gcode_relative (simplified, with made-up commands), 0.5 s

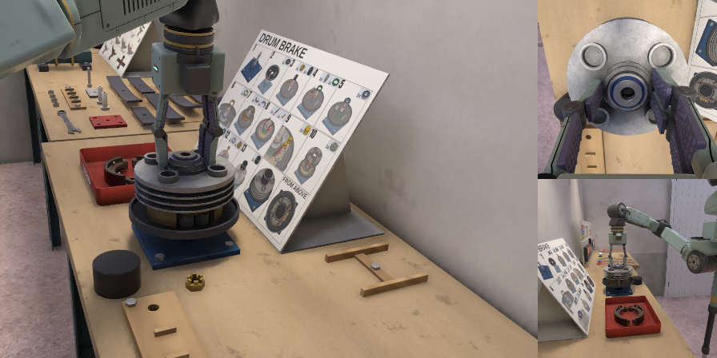R 623 48 145, -3 9 -100, 93 37 0, 52. Base. Camera 672 -670 410, 9 92 -39, 100 -7 7

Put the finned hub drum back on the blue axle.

G91 G1 X0.3 Y-0.3 Z-8.3 A0.2 B0.7 C0.0 S39.5
